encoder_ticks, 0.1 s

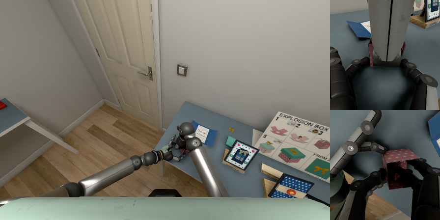R joints -2 0 -19 104 -3 -102 88, 430 -110 54, 1 0 -100, 39 -92 1, 18, tips 0 -6 143, 23 51 147, 0 30 148, -23 51 147. L joints 11 25 -62 85 -10 2 106, 426 -101 26, 38 -84 -38, -92 -40 -4, 65, tips 0 42 145, 23 -97 134, 0 -40 146, -23 -97 134. Torso joints 925. Base. Head 0 50. Camera 129 1 797, 64 0 -77, 0 -100 0
2027,2052,1834,3232,2019,891,3051,18,0,-6,143,23,51,147,0,30,148,-23,51,147,2177,2332,1340,3016,1931,2067,3257,65,0,42,145,23,-97,134,0,-40,146,-23,-97,134,925,0,0,2048,2050,2618

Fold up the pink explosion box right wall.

2026,2049,1841,3229,2019,893,3044,4,0,-4,142,23,52,148,0,19,147,-23,52,147,2177,2331,1340,3016,1932,2066,3257,63,0,41,145,23,-101,131,0,-39,146,-23,-102,130,925,0,0,2048,2050,2618
